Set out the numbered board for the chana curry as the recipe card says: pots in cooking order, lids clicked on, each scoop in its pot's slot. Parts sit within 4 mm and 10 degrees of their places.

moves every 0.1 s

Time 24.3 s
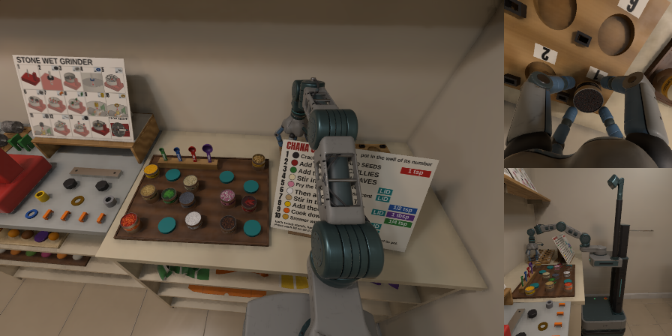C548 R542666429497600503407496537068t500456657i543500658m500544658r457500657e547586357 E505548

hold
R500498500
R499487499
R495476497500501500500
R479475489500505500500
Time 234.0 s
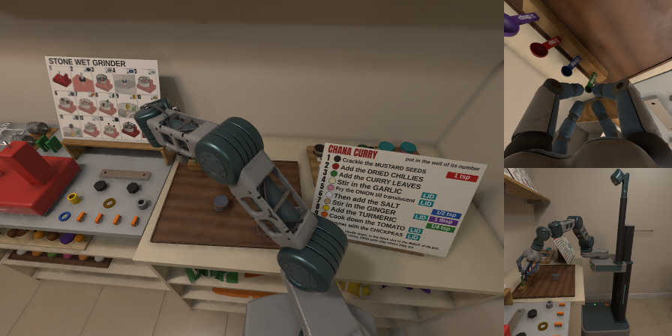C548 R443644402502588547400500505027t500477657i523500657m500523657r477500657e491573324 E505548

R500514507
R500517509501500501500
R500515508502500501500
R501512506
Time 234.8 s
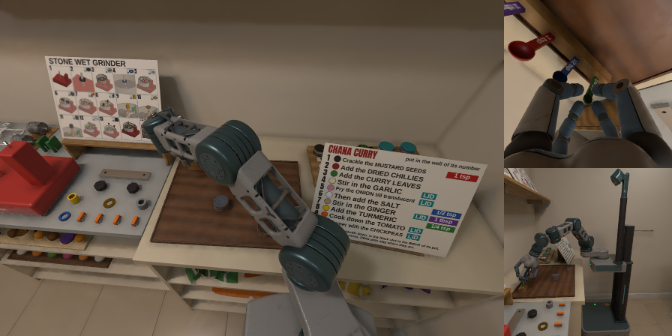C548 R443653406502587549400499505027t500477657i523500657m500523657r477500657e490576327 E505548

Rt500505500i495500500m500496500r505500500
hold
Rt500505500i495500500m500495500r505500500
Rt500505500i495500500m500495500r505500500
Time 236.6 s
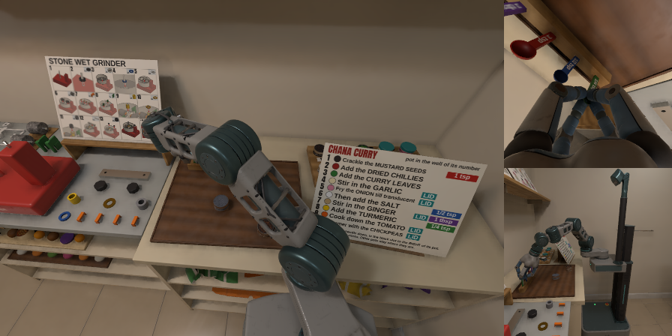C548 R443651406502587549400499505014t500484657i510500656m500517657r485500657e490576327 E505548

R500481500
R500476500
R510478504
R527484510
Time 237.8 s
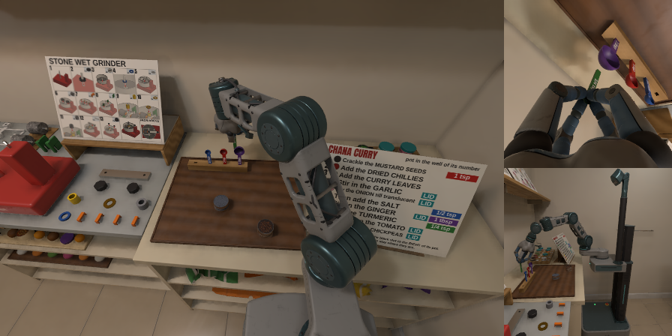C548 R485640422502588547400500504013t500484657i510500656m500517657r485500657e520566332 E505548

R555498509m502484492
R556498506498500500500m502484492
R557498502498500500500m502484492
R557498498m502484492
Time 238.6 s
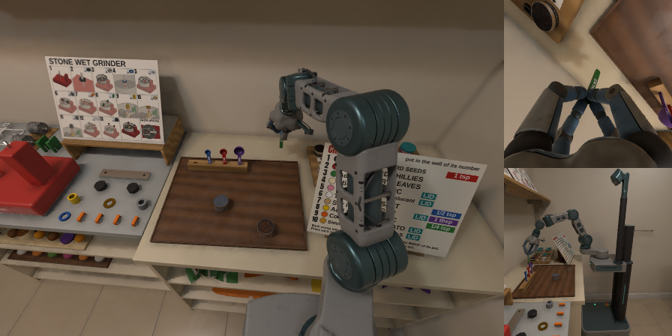C548 R532639422501590544400500503013t500484657i510500656m500517657r485500657e549559326 E505548

R556498489498500500500m503484491
R556498489t501509496m503484491
R556499490t501509496m503484491
R555499489499499500500t501509496m503484491
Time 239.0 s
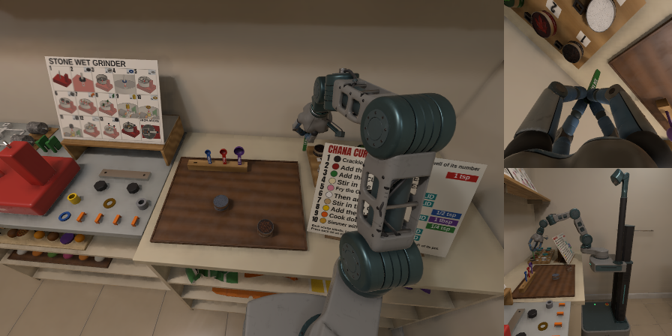C548 R552638418501590543400500503013t500484657i510500656m500517657r485500657e561557321 E505548

R555498489498499500500t501509495m503484491
R555498489t501509495i487500493m503484491
R556498490499500500500t501509495m503484491
R556499489499500500500t501509496m503484491
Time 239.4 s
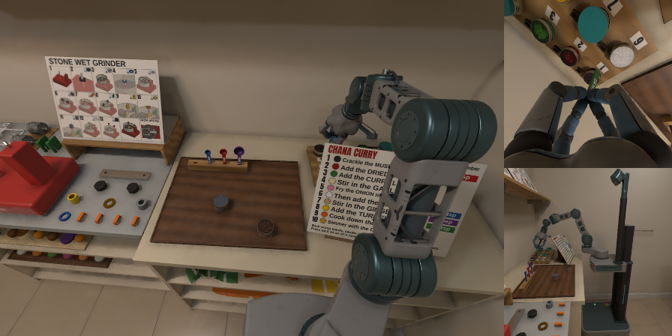C548 R578637413501591541400500502013t500484657i510500657m500517657r486500657e572556317 E505548

R556499489498500500500t501509496m503484491
R555498489t501509496m503484491
R555498489499499500500m503484491r518500489
R555499489t501509495m503484491
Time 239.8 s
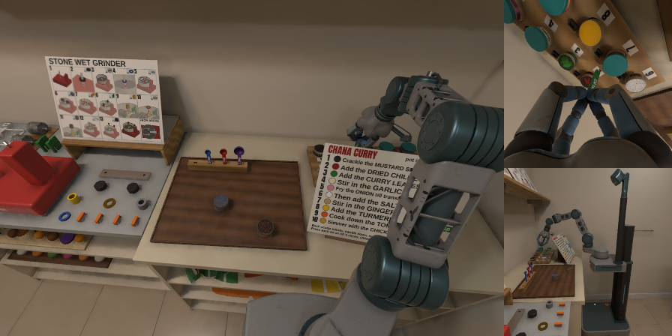C548 R601637408500592539400500501013t500484657i510500657m500517657r486500657e582558316 E505548

R555499490t501510495i486500492m504483490r520500488
R553498490499500500500t501509496i487500493m504484491r518500490
R546499491t501509496m504484491
R534502493t501509496m504484491
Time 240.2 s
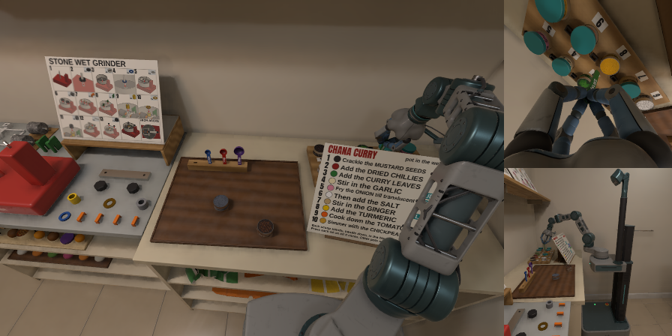C548 R623636404500593538400500501013t500484657i510500657m500517657r486500657e593561316 E505548

R520503496t501509496m504484491
R508502499t501509495m504484491
Rt501509495m504484491
R500500500t501509495m504484491
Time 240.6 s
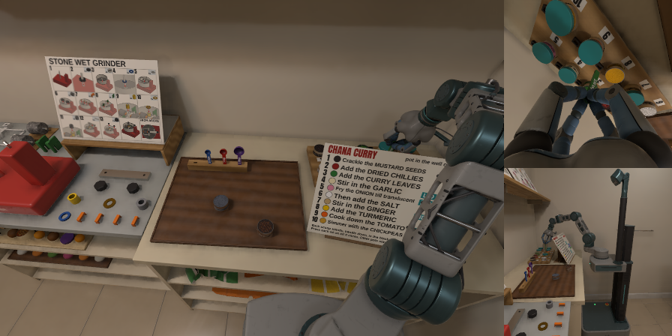C548 R628637403500592538400500500013t500484657i510500657m500517657r486500657e596562316 E505548

Rt501509496m504484491
R500501500t501509496m504484491
R501506499502499502500t501509496m504484491
R501512498504498503500t501509495m504484491
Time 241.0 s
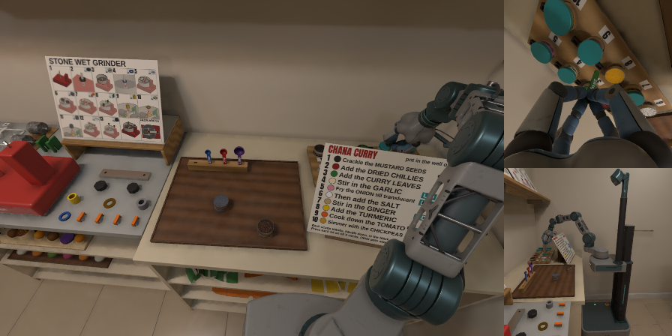C548 R628639403498592540400498500013t500484657i510500657m500517657r486500657e597563316 E505548

R502515497505498504500t501510495i485500491m504482490r519500489
R501514499504498503500t501509495i486500492m504484491r518500490
R501511500t501509496m504484491
R500509500t501509496m504484491
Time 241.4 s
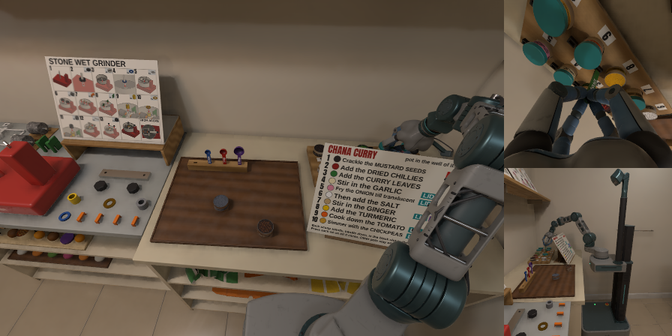C548 R629644403495590543400495497013t500484657i510500657m500517657r486500657e600564315 E505548

Rt501509496m505484491
Rt501509495m505484491r517500490
Rt501509495m505484491
Rt501509495m505484491
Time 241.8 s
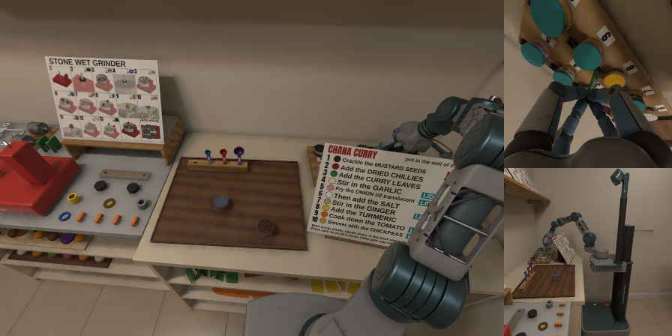C548 R629645403495590543400495497013t500484657i510500657m500517657r486500657e600564315 E505548

Rt501509496m505483491
R500501500t501509496m505483491
R499502500t501509496m505483491
R499503501t501509496m505484491
R498503501t501509496m505484491
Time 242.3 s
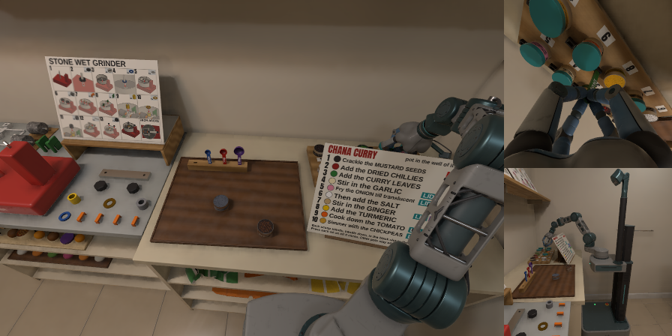C548 R628646403495590543400495497013t500484657i510500657m500517657r486500657e600564315 E505548

R499503501t501509496m505483491
R499503501t501509495m505483491
R499503501t501509495m505483491
R500504500t501509495m505483491
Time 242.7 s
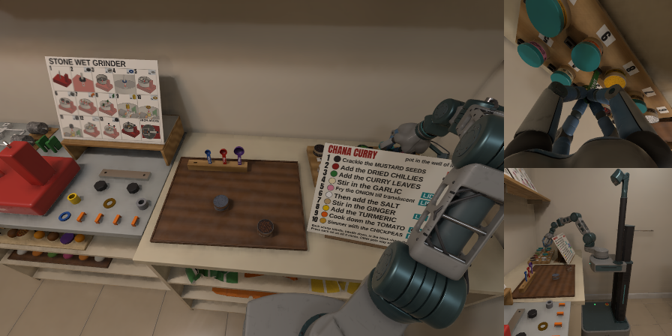C548 R628647403495590543400495497013t500484657i510500657m500517657r486500657e600564316 E505548

R500504499t501509496m505483491
Rt501509496m505483491
Rt501509496m505483491
Rt501509496m506483491
Rt501509496m506483491
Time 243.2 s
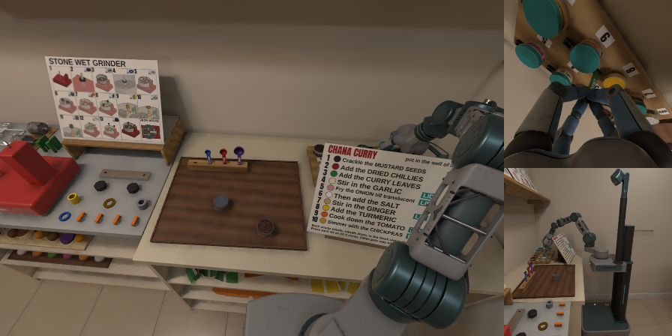C548 R628648403495590543400495497013t500484657i510500657m500517657r486500657e600564316 E505548

R500501500t501509495m506483490
R500504500502500500500t501509495i486499492m506483490
R500508499503500500500t501509495i486499492m505484490r517499490
R501509499503500500500t501509496i486499492m505484491r517499490
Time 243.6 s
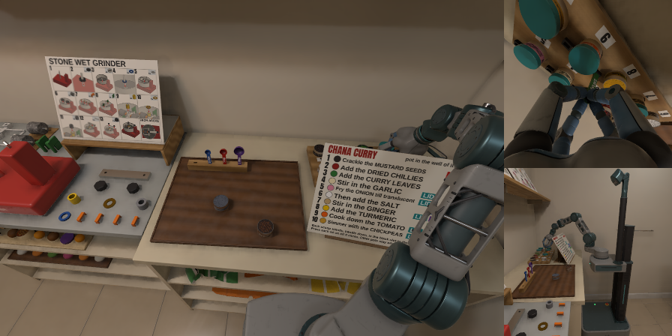C548 R628650403495589546400495497013t500484657i510500657m500517656r486500657e600564316 E505548

R500508501t501509496i486499492m505484491r517499490
R500506501t501509495i486499492m505484491r517499490
Rt501509495m505484491r517499490
Rt501510495i485499492m506481490r520499489
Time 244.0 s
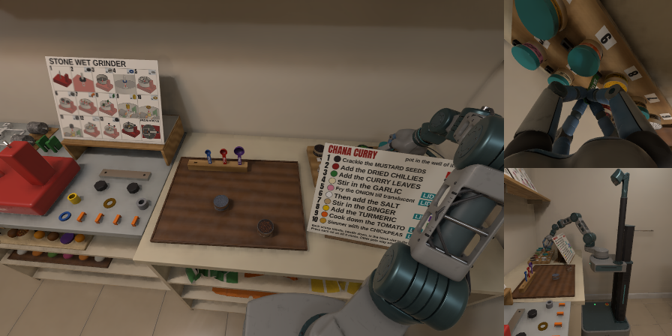C548 R628652403495588547400496497013t500484656i510500656m500517656r485500657e601565316 E505548

Rt501512494i483499490m506479488r522499486
Rt501513493i481499488m506477486r525499484
Rt501507497i490500495m503488494r513500493
Rt500499500i500500501m500501500r499500500
Rt500498500i502500500m500502500r498500500
Rt500496500i504500500m500504500r496500500
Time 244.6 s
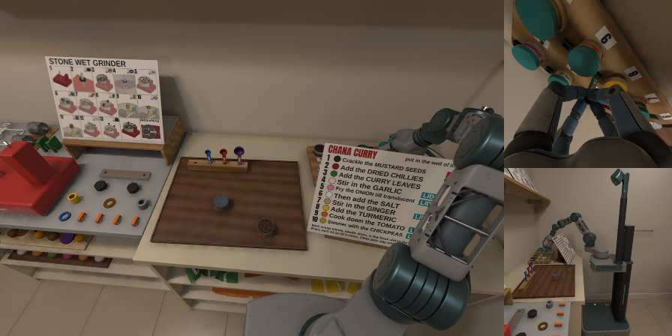C548 R628652403495588547400496497017t500483657i510500657m500518657r483500657e601565316 E505548

Rt500492500i515500500m500508500r492500500
Ri517500500m500508500r491500499
Ri512500501m500504501r494500500
Ri504500501
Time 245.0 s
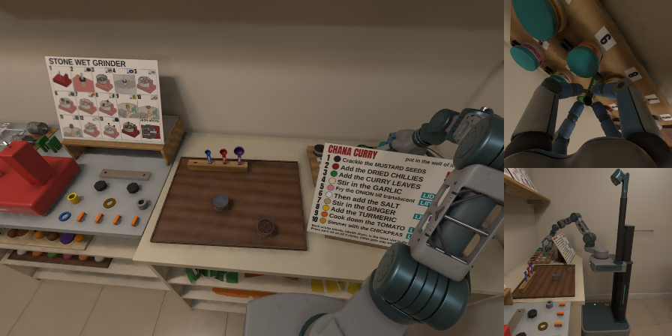C548 R628652403495588547400495497031t500475657i525500657m500526657r475500657e601565316 E505548

R500493498t500500501e501499494
R500480494
R493471494
R478468500
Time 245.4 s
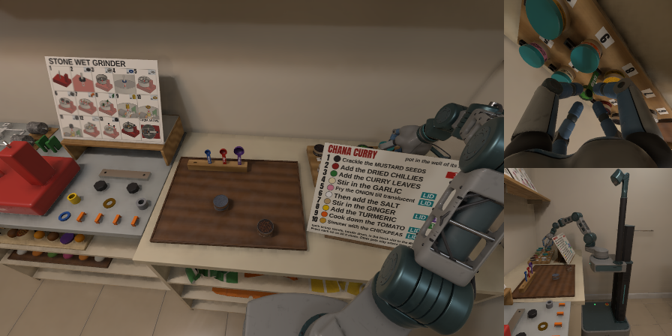C548 R628645402495588547400496498031t500475658i525500658m500525658r474500657e600563312 E505548

R461476507499500501500
R450488510
R445497511499501501500
R442500511499501501500
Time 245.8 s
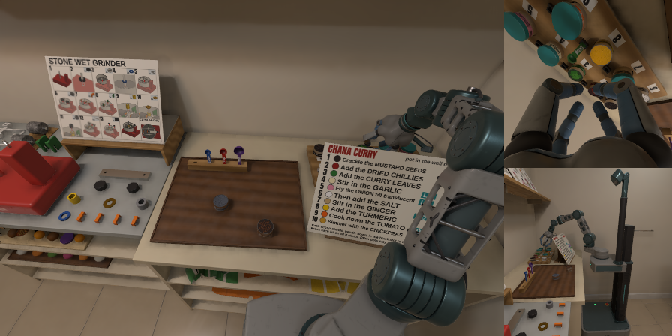C548 R609639405494589546400494498031t500475658i525500658m500525658r474500657e589558311 E505548

R442500511
R442500511499501500500
R442500511499501501500
R442500511499501501500
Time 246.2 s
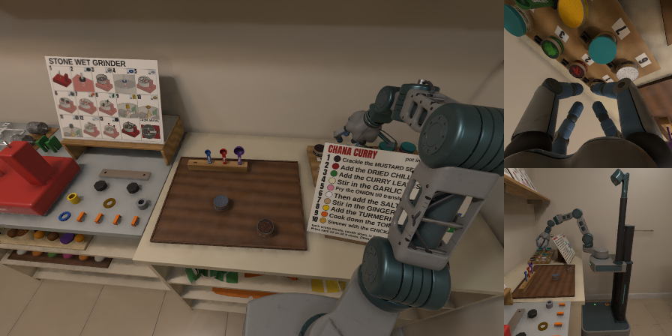C548 R588639409494589545400494500031t500475658i525500658m500525658r474500657e578556313 E505548

R443500511
R443499511499500501500
R443500510498501501500
R443500510
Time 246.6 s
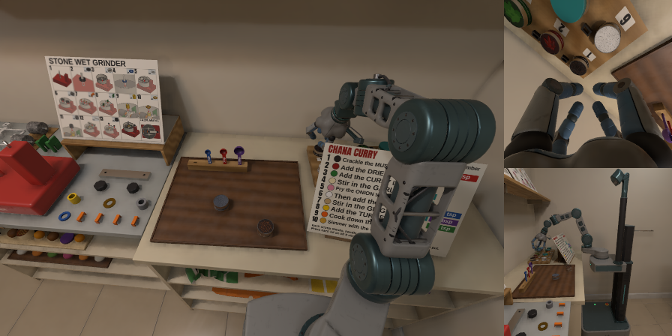C548 R561639413493590544400492501031t500475658i525500658m500525658r474500657e567555317 E505548

R442500511
R442500510500501501500
R442500507499501501500
R442499503
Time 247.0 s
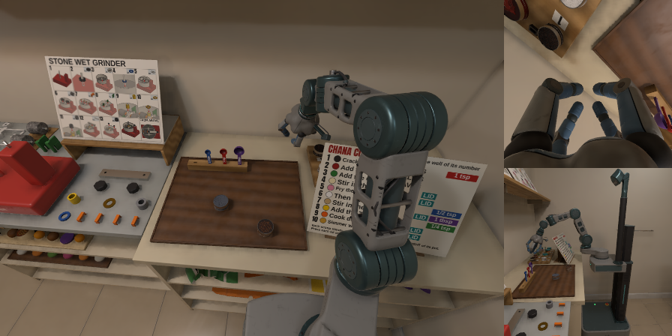C548 R537639417493590543400491503031t500475658i525500658m500525658r474500657e555557322 E505548

R442499498499501500500
R443500492500501501500
R444500485500501501500
R447500479
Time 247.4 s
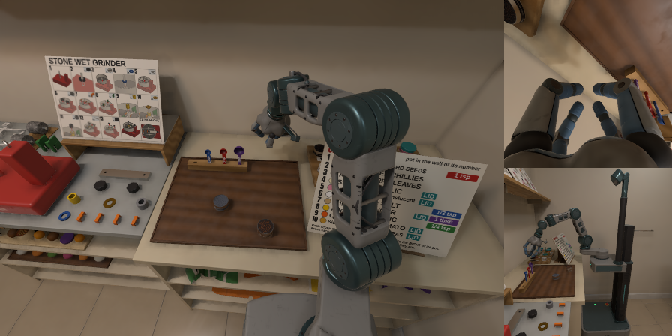C548 R513639414493590542401490504031t500475658i525500658m500525658r474500657e543557323 E505548

R449500473499501500500
R453500470
R461500471499500501500e488498489
R471499477
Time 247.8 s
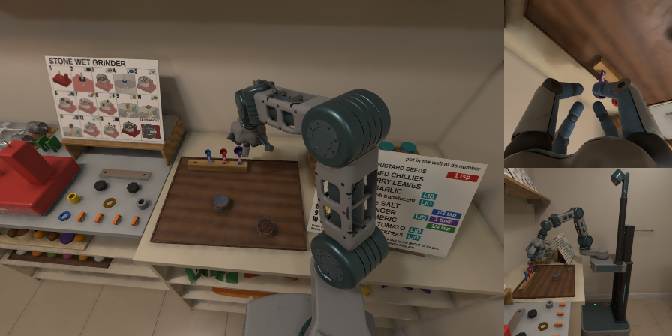C548 R494639403493591542401490505031t500475658i525500658m500525658r474500657e535555318 E505548

R483500485
hold
hold
hold
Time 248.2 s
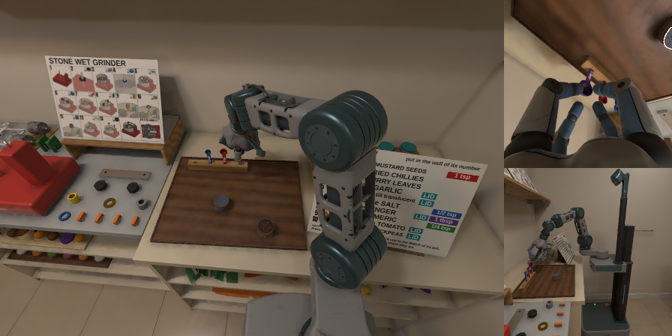C548 R489639399492591541401489505031t500475658i525500658m500525658r474500657e534555317 E505548

hold
R499508505499501500500t500494500i506500500m500506500r495500501
R498516511t500490500i509500500m500509500r491500501
R498521513499501501500r492500500
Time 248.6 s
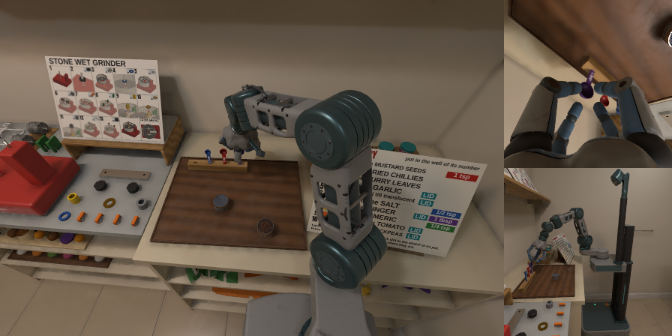C548 R489642401493591540401489506040t500470658i530500658m500529658r471500658e532556320 E505548

R498520511499501501500m500505500
R499517508
R499513506
R499507503
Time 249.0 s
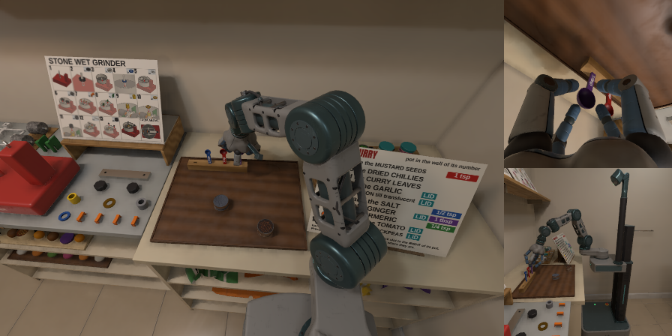C548 R488649404492592540401489507050t500465658i534500658m500534658r466500657e529559324 E505548

hold
hold
Rt500506500i495500500m500495500r504500500
hold
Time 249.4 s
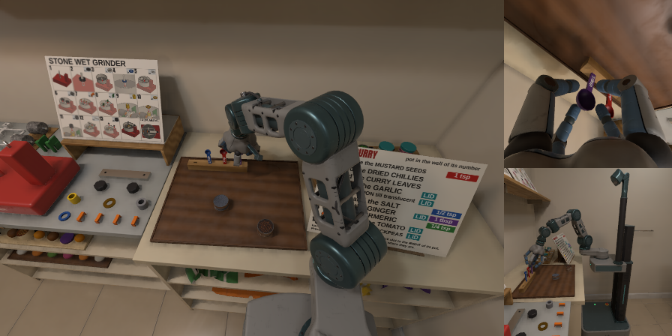C548 R488650405492591540401489507045t500468658i532500658m500532658r467500657e529559325 E505548

R501500500500501500500t500506500i495500500m500495500r504500500
Rt500506500i495500500m500495500r504500500
R500500500t500506500i495500500m500495500r504500500
Rt500501500i495500500m500499500r505500500
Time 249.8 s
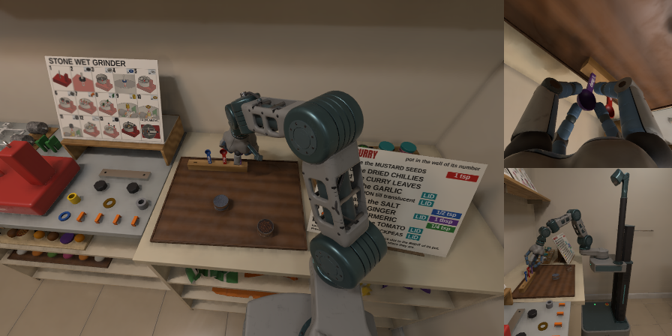C548 R488650405492591540401489508037t500473658i526500658m500529658r471500658e529559325 E505548

Ri495500500r499500500
Ri495500500
Ri495500500
Ri495500500
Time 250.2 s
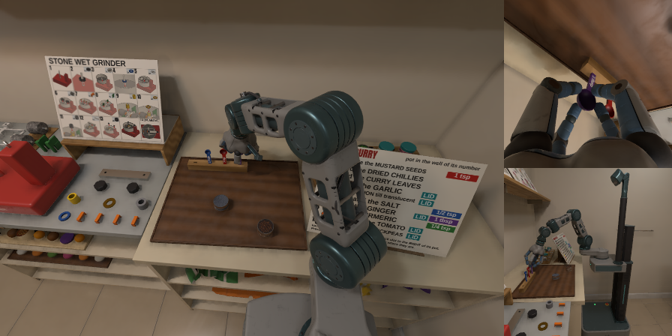C548 R488650405493591540401489508038t500472658i521500658m500529658r470500658e529559325 E505548

Ri495500500
Ri494500500
Ri494500500
Ri494500500
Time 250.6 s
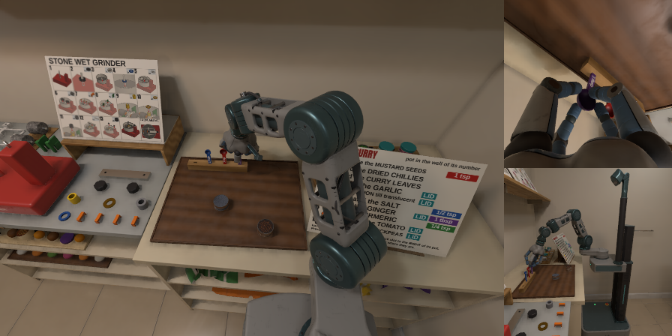C548 R488650405493591540401489508038t500472658i514500658m500529658r470500658e529559325 E505548

R500499500i494500500
R500498500i494500500
R500493500i494500500
R500487500t500506498i495500497m500492497r506500498
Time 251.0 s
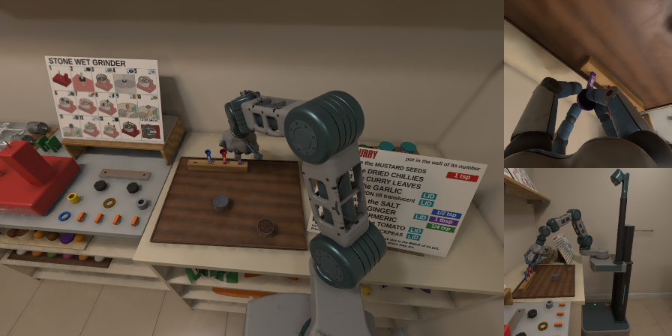C548 R488649405492591540401489508038t500472658i509500658m500529658r470500658e529559324 E505548

R500480500t500512495i487500491m500483493r515500494
R501475500t500516492i482500486m500477489r522500490
R511476504t500512495i486500491m500481492r517500493
R529485511500499500500i488500492
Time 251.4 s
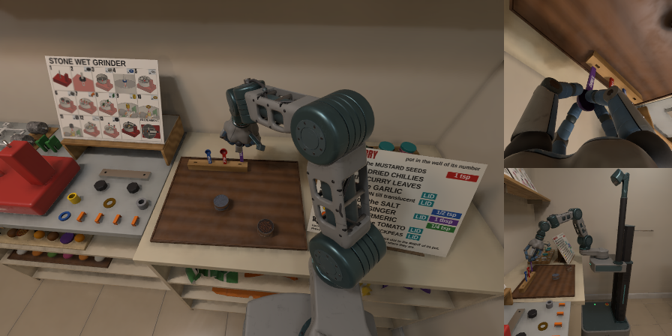C548 R491639406493591540401489508034t500475657i507500656m500528657r472500657e532557322 E505548

R545492517
R554496520499499500500i488500493
R554497520
R555498520t500512495i487500492m500480491r517500493
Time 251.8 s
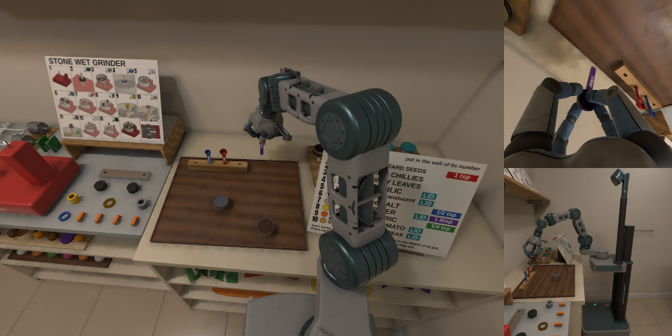C548 R512637414492592539401489506034t500475657i507500656m500528657r472500657e542557324 E505548

R555497519500499500500t500514494i485500491m500478490r519500492
R556497517t500515493i483500489m500475488r522500490
R556497514500499500500t500516492i482500488m500474487r523500489
R557498510500499500500
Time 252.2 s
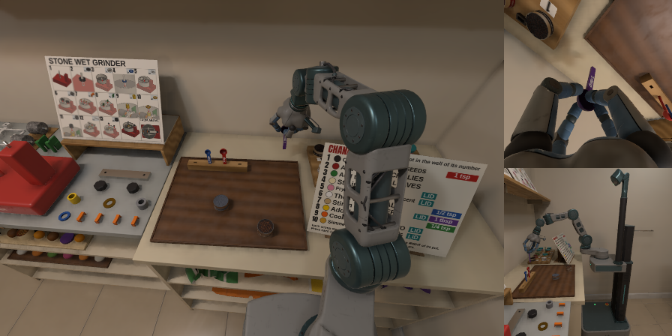C548 R535636420492592538401489505033t500475657i506500656m500527657r472500657e552558326 E505548

R558497506500499500500t500516493
R558497500500499500500
R557497495500499500500
R556498490
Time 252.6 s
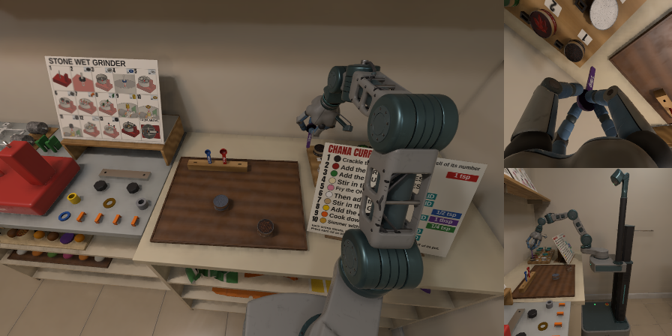C548 R559635420491592538401489503033t500475657i506500656m500527657r472500657e564559325 E505548

R556498486500499500500t500514494i485500491m499477489r521500491
R555497482t500511495i490500494m499481491r516500493
R555497479499499500500t500512495i489500493m499480491r517500493
R554498478t500511495i490501494m499481491r516501493
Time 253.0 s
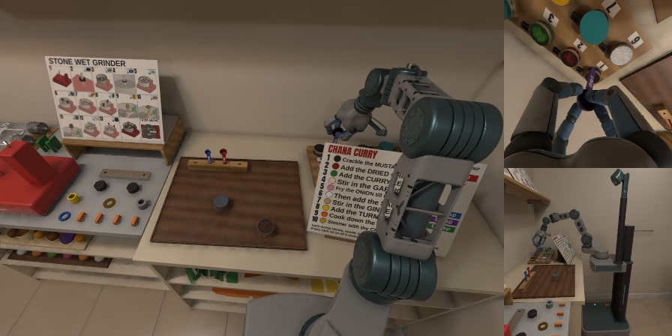C548 R582634413491592538401489502034t500475657i507500656m500528657r472500657e575558320 E505548

R553498479499499500500m499481491
R552498480m499481491
R545499482
R533501486
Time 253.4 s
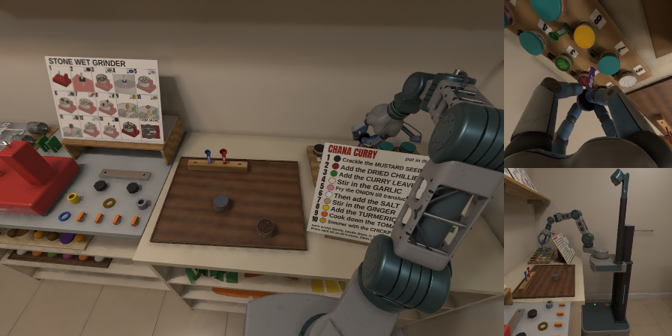C548 R602633405490592537401489501034t500475657i507500656m500527657r472500657e585558315 E505548

R519502492
hold
R502501500
R500500500500500499500
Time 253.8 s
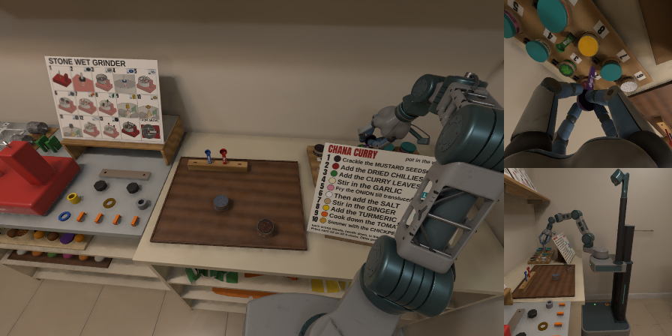C548 R606634403490592537401489501034t500475657i507500656m500527657r472500657e588558314 E505548

hold
Rt500511496i491501495m499481491r516501493
R499501500
R500507500500500502500
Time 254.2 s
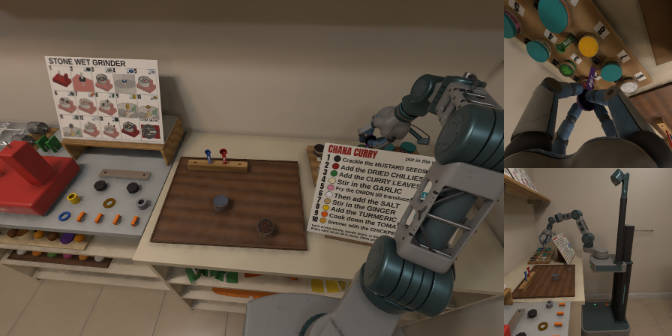C548 R605634403491592537401490501034t500474657i507500656m500527657r472500657e587558314 E505548

R501513500500500503500
R502515500499501503500
R501514500499501502500e508504502
R499511500e506503501
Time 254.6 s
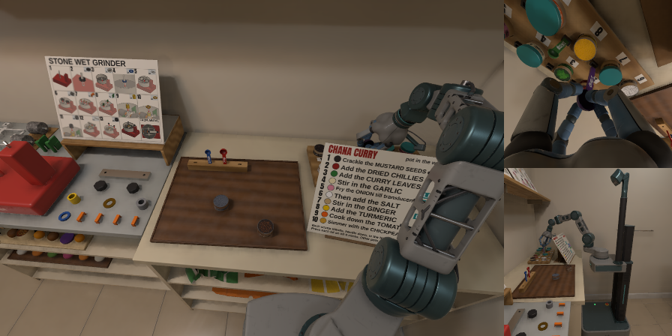C548 R606640403488592536401486502034t500474657i507500656m500527657r472500657e590560316 E505548

R500508499e503502501
R500505500e500501501
hold
hold
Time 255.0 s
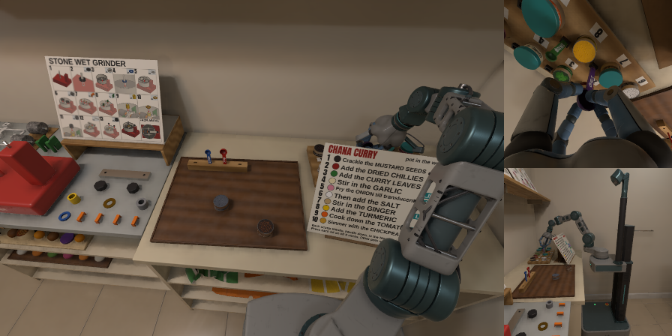C548 R606642403488592536401486502034t500474657i507500656m500527657r472500657e591560316 E505548

hold
Ri492501496m499481491r516501493
R499501500
R499502500
R498502500
R499502501
